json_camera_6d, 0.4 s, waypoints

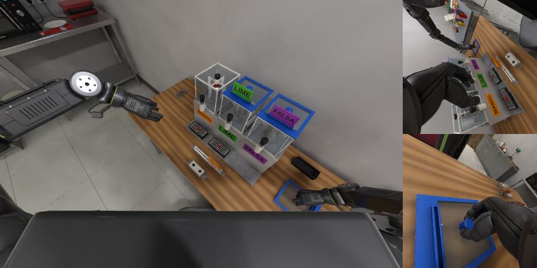R 477 334 663, 0 54 84, -100 -1 1, 20, tips 12 21 104, 20 52 105, 5 54 105, -9 34 52, -18 33 47. L -176 -72 510, 28 2 96, -86 -45 26, 30, tips 12 -18 105, 20 -60 105, 5 -60 105, -8 -34 55, -18 -33 50. Base. Head 0 57. Camera 762, 0 -54 -84
{"right": {"position": [0.477, 0.334, 0.663], "rotation": [-0.012, 0.843, -0.538, -1.000, -0.010, 0.007], "gripper": 0.020, "thumb": [0.012, 0.021, 0.104], "index": [0.020, 0.052, 0.105], "middle": [0.005, 0.054, 0.105], "ring": [-0.009, 0.034, 0.052], "little": [-0.018, 0.033, 0.047]}, "left": {"position": [-0.176, -0.072, 0.510], "rotation": [-0.436, 0.893, 0.109, -0.856, -0.449, 0.255], "gripper": 0.030, "thumb": [0.012, -0.018, 0.105], "index": [0.020, -0.060, 0.105], "middle": [0.005, -0.060, 0.105], "ring": [-0.008, -0.034, 0.055], "little": [-0.018, -0.033, 0.050]}, "base": [0.000, 0.000, 0.000], "head": [0.002, 0.999]}

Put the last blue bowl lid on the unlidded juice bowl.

{"right": {"position": [0.477, 0.319, 0.642], "rotation": [-0.020, 0.841, -0.540, -1.000, -0.016, 0.012], "gripper": 0.005, "thumb": [0.014, 0.031, 0.103], "index": [0.019, 0.046, 0.104], "middle": [0.005, 0.050, 0.104], "ring": [-0.008, 0.034, 0.049], "little": [-0.018, 0.033, 0.045]}, "left": {"position": [-0.175, -0.073, 0.510], "rotation": [-0.435, 0.893, 0.110, -0.856, -0.449, 0.255], "gripper": 0.030, "thumb": [0.013, -0.018, 0.105], "index": [0.020, -0.060, 0.105], "middle": [0.005, -0.060, 0.105], "ring": [-0.008, -0.034, 0.055], "little": [-0.018, -0.033, 0.050]}, "base": [0.000, 0.000, 0.000], "head": [0.002, 0.998]}
